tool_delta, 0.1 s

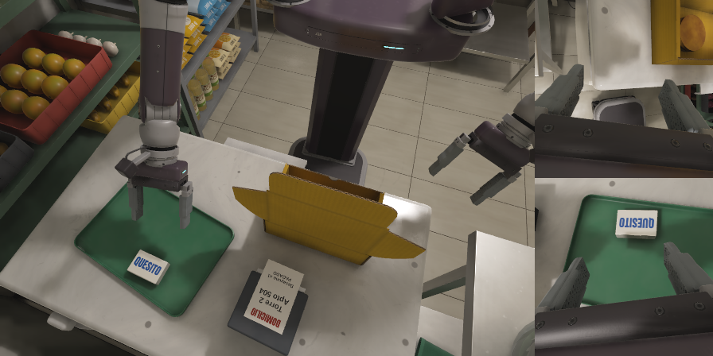R -236 579 235, -13 75 -65, -98 -1 19, 94. L 373 555 293, -49 80 -34, -81 -28 51, 94. Base. Camera 682, -2 87 49, 100 3 0

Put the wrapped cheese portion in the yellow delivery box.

R530519536492502509500 L500500500 B500500500
